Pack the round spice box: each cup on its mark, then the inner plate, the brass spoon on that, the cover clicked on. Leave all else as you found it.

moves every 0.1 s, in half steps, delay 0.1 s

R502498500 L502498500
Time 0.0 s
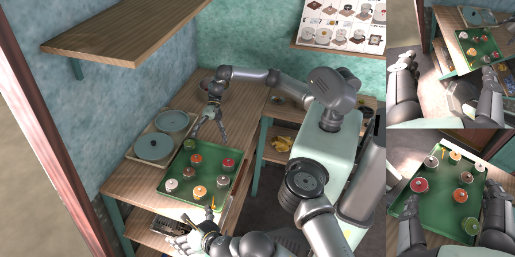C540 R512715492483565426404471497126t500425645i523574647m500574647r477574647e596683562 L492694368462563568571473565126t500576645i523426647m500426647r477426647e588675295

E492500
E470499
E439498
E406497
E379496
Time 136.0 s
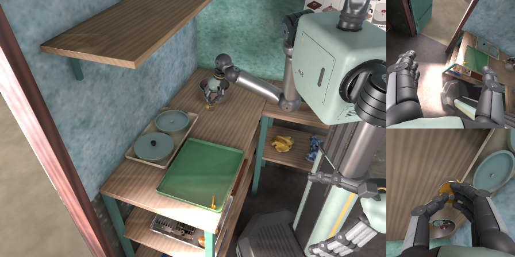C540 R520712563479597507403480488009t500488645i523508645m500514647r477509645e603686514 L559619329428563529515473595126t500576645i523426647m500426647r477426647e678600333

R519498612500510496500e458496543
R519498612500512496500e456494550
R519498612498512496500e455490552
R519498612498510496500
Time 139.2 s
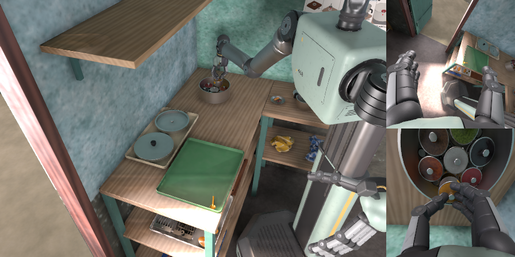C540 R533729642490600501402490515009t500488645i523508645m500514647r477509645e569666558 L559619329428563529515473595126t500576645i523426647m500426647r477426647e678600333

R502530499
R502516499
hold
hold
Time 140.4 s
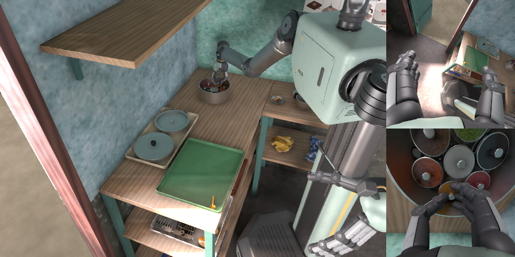C540 R533736642490600502402490515009t500488645i523508645m500514647r477509645e568665558 L559619329428563529515473595126t500576645i523426647m500426647r477426647e678600333

R502508499
R502498499
hold
hold
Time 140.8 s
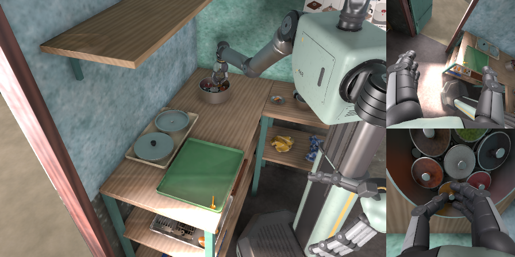C540 R534736642490600502402490515009t500488645i523508645m500514647r477509645e568665558 L559619329428563529515473595126t500576645i523426647m500426647r477426647e678600333

hold
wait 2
Rt500503499m500494498
R502496499t500501500m500498500
R502494499t500499500m500501500
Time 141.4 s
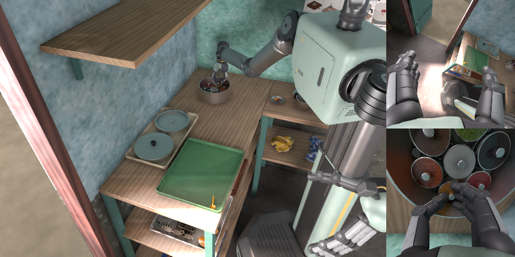C540 R533736642490600502402490515009t500488645i523508645m500515647r477509645e568665558 L559619329428563529515473595126t500576645i523426647m500426647r477426647e678600333

R502490499i500501500r500501500
R502476499t500499499i500502500m500501499r500502500
R501456497t500499500
R498430495505500502500t500495500i500506501m500503500r500505501
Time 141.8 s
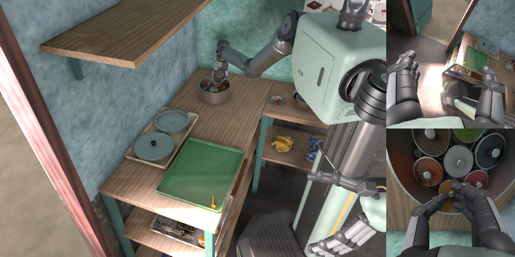C540 R534732642490600502402490515011t500487645i523509645m500516647r477510645e569666558 L559619329428563529515474595126t500576645i523426647m500426647r477426647e678600333

R492416486511496504500t500492500i500509501m500506500r500508501
R471424460517492508500t500493500m500504500
R449446435520490511500i500506501m500501500
R436474419521490513500r500503501
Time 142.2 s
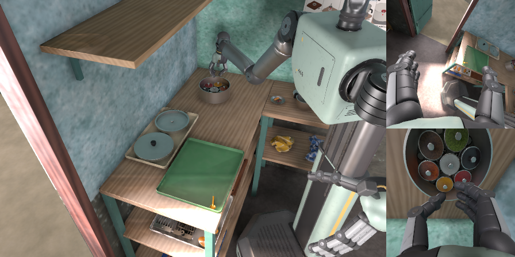C540 R527716635485598513402483509023t500480645i523517646m500520647r477518646e572673547 L559619329428563529515474595126t500576645i523426647m500426647r477426647e678600333

R430490415519490513500
R430500415517490514500i500501500
R430502415515490513500
R430502415510490513500
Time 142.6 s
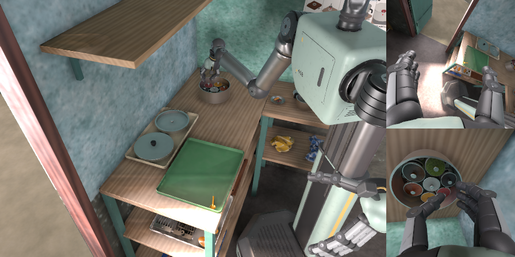C540 R512715617474593524404473499022t500479645i523519647m500519647r477519647e573680530 L559619329428563529515473595126t500576645i523426647m500426647r477426647e678600333

R431500419505490511500
R431500419501490508500
R431502419500490504500
R430502420496488502500
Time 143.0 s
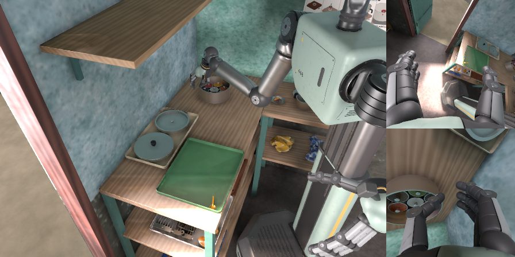C540 R498715601467591525405468492022t500479645i523519646m500519647r477519647e573682522 L559619329428563529515473595126t500576645i523426647m500426647r477426647e678600333

R430500420493488499500
R430502421489490496500
R430506421488490492500
R431512423488490488500
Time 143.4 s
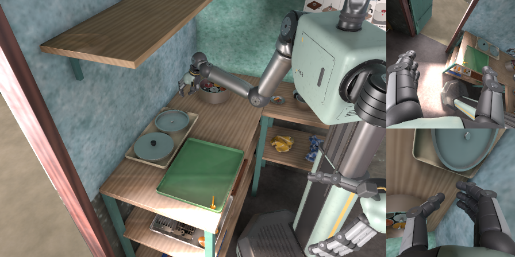C540 R483715583468593517406470486022t500479645i523519646m500519647r477519647e571682520 L559619329428563529515473595126t500576645i523426647m500426647r477426647e678600333

R431522423488490483500
R435540428487490480500
R441556436486490478500
R455568452488490477500
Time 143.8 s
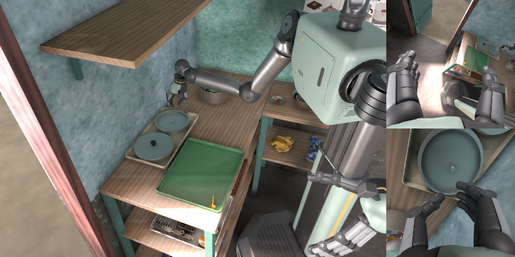C540 R468722566480598507403482482022t500479645i523519646m500519647r477519647e561677524 L559619329428563529515473595126t500576645i523426647m500426647r477426647e678600333

R471574469490492478500e431460498
R487562486493494484500
R496544495495496489500
R503522501498496495500
